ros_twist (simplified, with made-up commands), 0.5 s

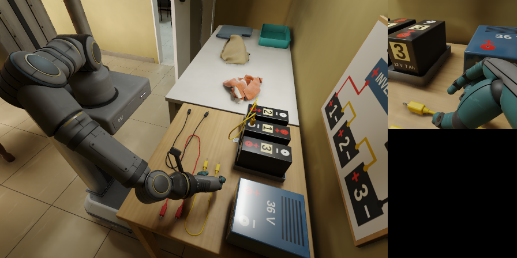R 541 -124 49, 3 72 -69, 100 -2 2, 19, tips 12 17 104, 13 62 106, 6 36 62. Base. Camera 571 -425 545, -21 67 -71, 95 32 2

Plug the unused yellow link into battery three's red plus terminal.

twist: {linear: {x: 0.000, y: 0.003, z: -0.003}, angular: {x: 0.00, y: 0.00, z: 0.00}}
gripper: {position: 0.020}
thumb: {thumb_x: 0.000, thumb_y: 0.000, thumb_z: 0.000}
index: {index_x: 0.000, index_y: 0.000, index_z: 0.000}
middle: {middle_x: 0.000, middle_y: 0.000, middle_z: 0.000}
cmd_vel: {linear: {x: 0.000, y: 0.000}, angular: {z: 0.000}}
